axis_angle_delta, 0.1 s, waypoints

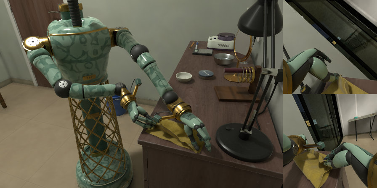R 483 152 824, 57 67 -47, 76 -64 0, 0, tips 13 33 105, 20 41 105, 4 39 106. L 662 229 833, 64 5 -77, -76 -6 -64, 27, tips 13 -12 104, 13 -67 105, 6 -37 62. Camera 981 -95 1277, -80 33 -51, 41 91 -4

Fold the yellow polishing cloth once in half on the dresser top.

right position: 0.0 0.0 0.0; rotation: -0.63 -0.10 0.77 0.4; thumb: 0.1 1.7 -0.7; index: -0.4 -0.9 -0.5; middle: 0.0 -0.6 -0.3
left position: -0.1 0.1 0.1; rotation: 0.19 0.10 -0.98 0.3; gripper: 2.7; thumb: 0.1 0.0 0.0; index: 0.0 0.0 0.0
